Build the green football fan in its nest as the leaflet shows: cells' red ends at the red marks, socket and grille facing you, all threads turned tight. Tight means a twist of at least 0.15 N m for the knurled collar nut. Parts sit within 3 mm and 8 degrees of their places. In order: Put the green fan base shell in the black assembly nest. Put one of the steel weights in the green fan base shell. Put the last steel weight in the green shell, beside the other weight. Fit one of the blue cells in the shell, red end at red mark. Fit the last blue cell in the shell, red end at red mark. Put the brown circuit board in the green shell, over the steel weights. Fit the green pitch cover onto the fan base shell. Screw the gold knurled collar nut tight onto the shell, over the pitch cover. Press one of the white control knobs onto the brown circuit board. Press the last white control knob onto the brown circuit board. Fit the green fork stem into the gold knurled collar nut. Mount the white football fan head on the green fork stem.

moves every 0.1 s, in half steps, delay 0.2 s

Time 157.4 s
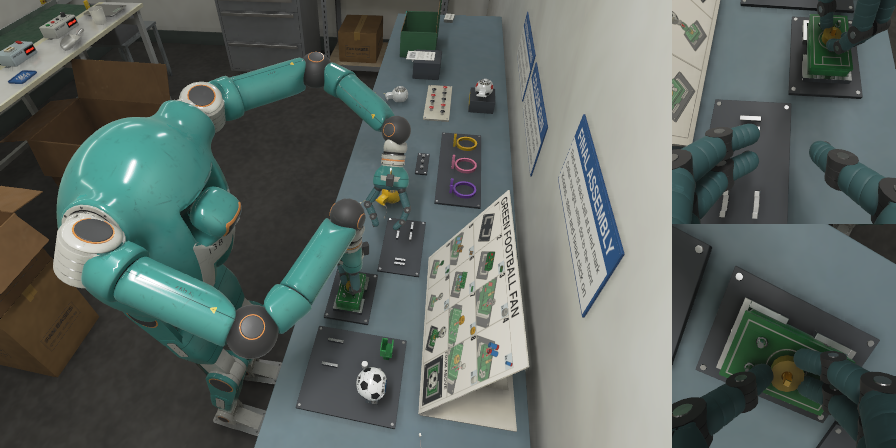C546 R496721411500600500482500598016t500483645i512515646m488517647e452674352 L521708451488582443402500521037t500528645i512474647m488473647e477644536

Rt500511496i500494498m500490496
hold
hold
R500496500t500506498i500497499m500495498
R500492500500494500500t500501500i500499500m500500501
R500490502500460500500t500499500i500501500m500501500
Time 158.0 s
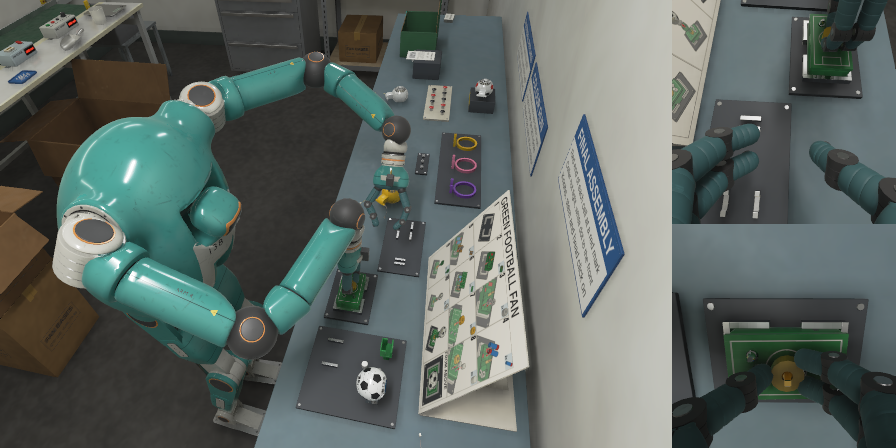C546 R496721411500600500517500598016t500483646i512516646m488517647e451676353 L521707451488582443402500521037t500528645i512474647m488473647e477644536

R502492502500420500500t500497500i500502500m500502500e508468490
R502496500500398500500i500502499m500502499e509456484
R500498498500390500500t500498500i500502500m500501500
R500500500500388500500i500502500
R500500502500386502500
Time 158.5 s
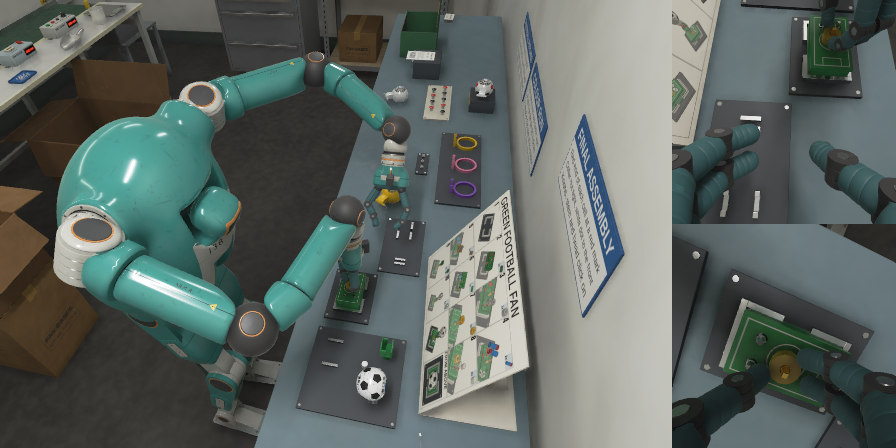C546 R496719411500600500468500595021t500481646i512518647m488520647e453670352 L521707451488582443402500521037t500528645i512474647m488473647e477644536

R502500500500386502500
R500500500502386500500
R500500500502386500500
R500500502500386500500
R500500502500386500500
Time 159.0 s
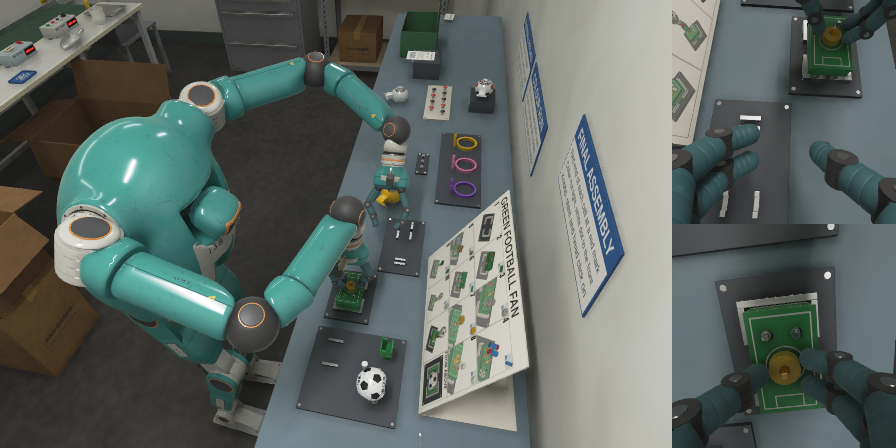C546 R497719411500600500402500518023t500480646i512520646m488520647e454664350 L521708451488582443402500521037t500528645i512474647m488473647e477644536

R500500502500386500500
R498500500500386500500
R498500500500386500500
R498500500500386500500
R500500500500386500500
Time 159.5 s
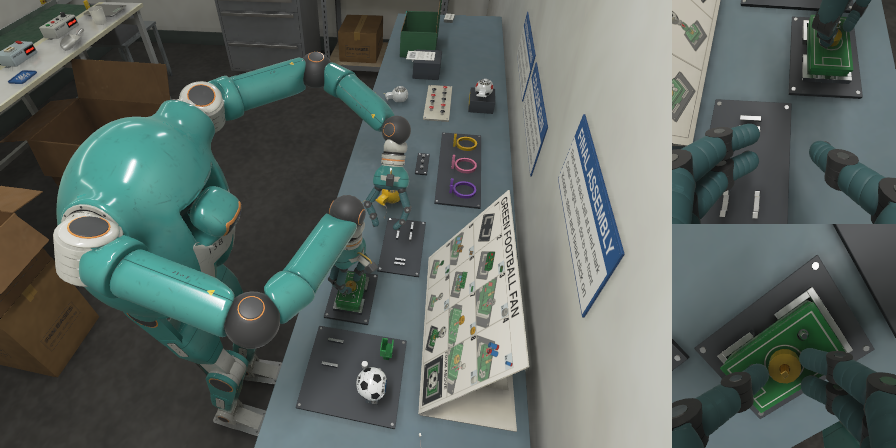C546 R496719412500600500436500423023t500480646i512520646m488520647e455660350 L521708451488582443402500521037t500528645i512474647m488473647e477644536

R500500500500386500500
R498500500500386502500
R498500500500386502500
R500500498500386500500
R500500498502384500500
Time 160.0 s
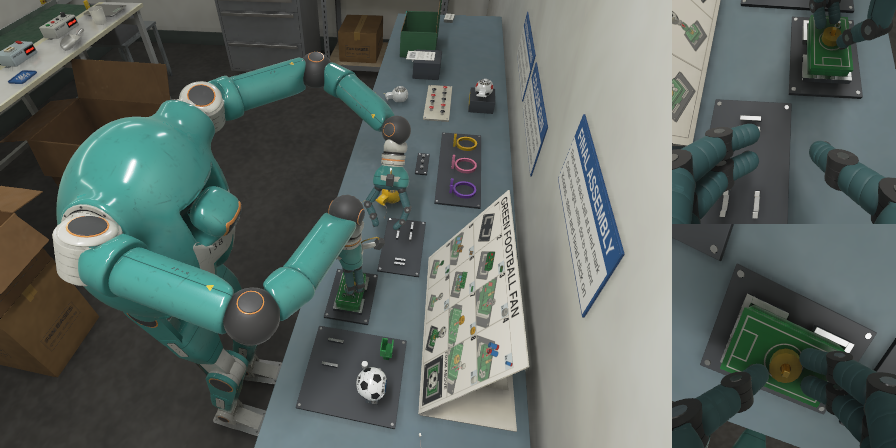C546 R496719412500600500536500407023t500480646i512520646m488520647e456656350 L521708451488582443402500521037t500528645i512474647m488473647e477644536

R500500498502386500500
R500500498500386500500
R500500498500388500500
R500502500500392500500
R500506500500404500500
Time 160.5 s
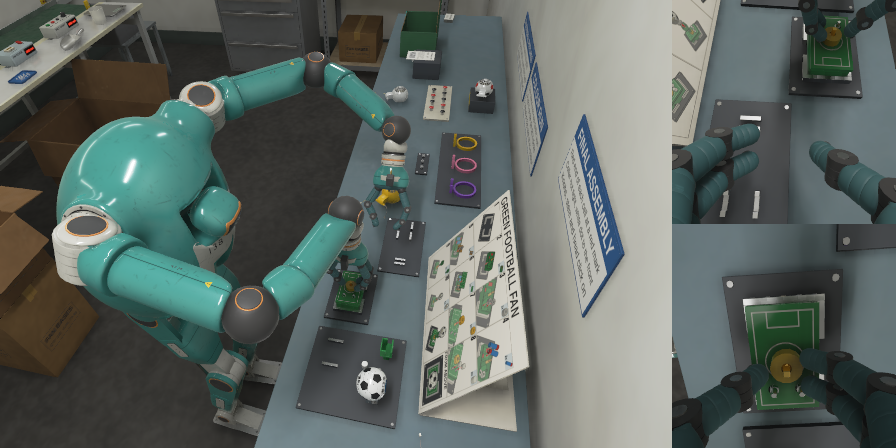C546 R496719412500600500599500487023t500480646i512520646m488520647e456654349 L521708451488582443402500521037t500528645i512474647m488473647e477644536

R500508500500440500500
R500510500
R500506500500496500500
hold
hold
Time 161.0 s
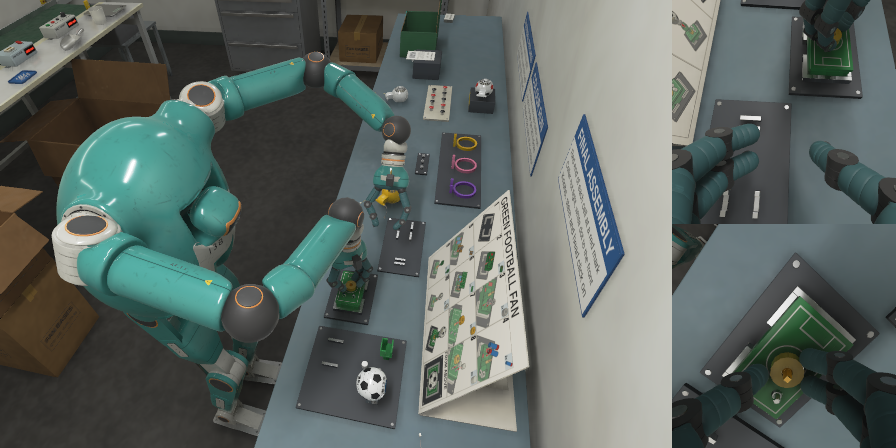C546 R496720411500600500586499551023t500480646i512520646m488520647e456653349 L521708451488582443402500521037t500528645i512474647m488473647e477644536

Rt500505500i500496500m500495500
Rt500506500i500495500m500494500
Rt500506499
Rt500502499i500499500m500498499
Rt500508496i500496498m500494497
Rt500513495i500492497m500489496
R500500500500508500500t500517493i500489496m500486495
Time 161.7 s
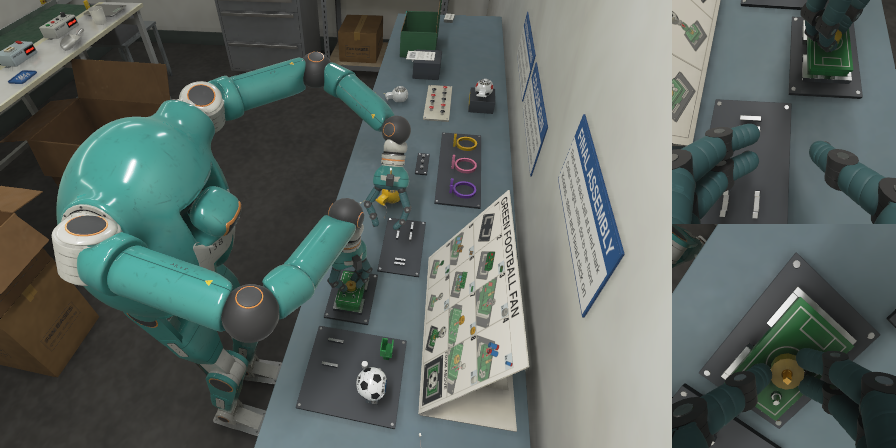C546 R496721412501600500586499551019t500482646i512517647m488518647e456654349 L521708451488582443402500521037t500528645i512474647m488473647e477644536

R500500500500542500500
R500500500500578500500
R498500502500600500500t500515494
R498500502500610500500
R500500502500614500500
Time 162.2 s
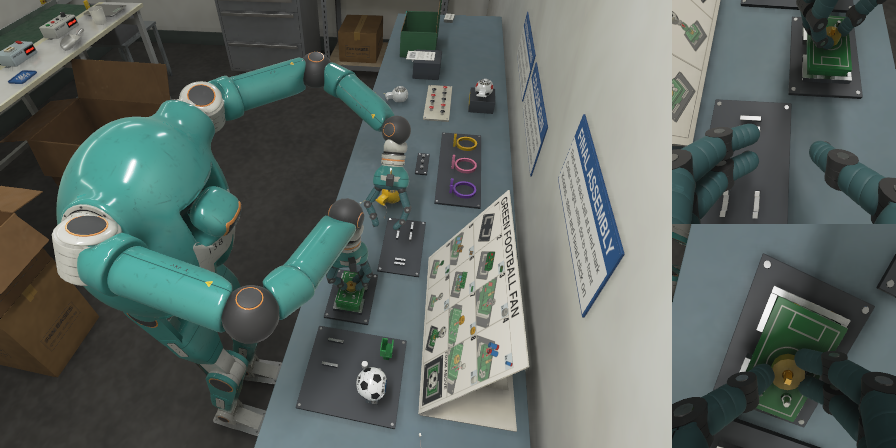C546 R496721411501600500599499514016t500484645i512516646m488518647e456654349 L521708451488582443402500521037t500528645i512474647m488473647e477644536

R500500502500616500500e498516502
R500500502500614500500
R500500500500614500500
R500500500500614500500
R500500500500614500500
